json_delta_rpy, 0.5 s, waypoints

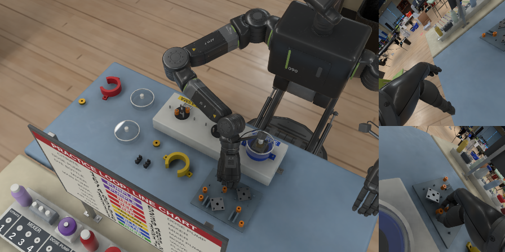R 536 -45 25, 0 0 -100, 86 50 0, 2, tips 15 36 124, 16 62 125, 7 44 68, -10 40 60, -21 40 55. L 439 328 179, 0 0 -100, -100 0 0, 96, tips 15 12 123, 21 -106 124, 4 -106 125, -13 -107 122, -28 -104 102. Base. Camera 1130 148 1200, -50 -31 -81, -53 85 0

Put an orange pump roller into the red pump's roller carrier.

{"right": {"position": {"x": -41.5, "y": -48.4, "z": 66.4}, "rotation": {"roll": 0.0, "pitch": -0.1, "yaw": 4.6}, "grip": 0.00, "thumb": {"thumb_x": 0.8, "thumb_y": 6.7, "thumb_z": -1.8}, "index": {"index_x": 0.9, "index_y": -5.6, "index_z": -1.6}, "middle": {"middle_x": 0.0, "middle_y": 0.5, "middle_z": -3.7}, "ring": {"ring_x": -0.5, "ring_y": 1.4, "ring_z": -2.7}, "little": {"little_x": 0.0, "little_y": 1.1, "little_z": -1.8}}, "left": {"position": {"x": -0.1, "y": -0.1, "z": 0.1}}}
